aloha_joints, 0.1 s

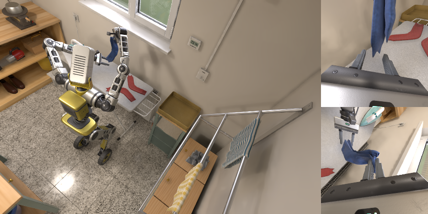R joints 127 -2 -81 33 -58 81 -107, 534 87 1283, 31 64 -70, 31 63 71, 7. L joints -38 126 27 119 81 1 -173, 505 154 998, 63 -64 -44, -78 -55 -31, 49. Torso joints 328. Base. Camera -514 -780 2195, 58 16 -80, 48 -86 18
[-0.662, 2.204, 0.467, 2.082, 1.408, 0.023, -3.019, 0.45, 2.217, -0.031, -1.413, 0.581, -1.019, 1.416, -1.864, 0.06, 0.328, 0.000, 0.000, 0.000]

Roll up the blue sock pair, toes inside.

[-0.662, 2.203, 0.468, 2.083, 1.408, 0.022, -3.020, 0.45, 2.206, -0.028, -1.418, 0.639, -1.028, 1.379, -1.825, 0.07, 0.328, 0.000, 0.000, 0.000]
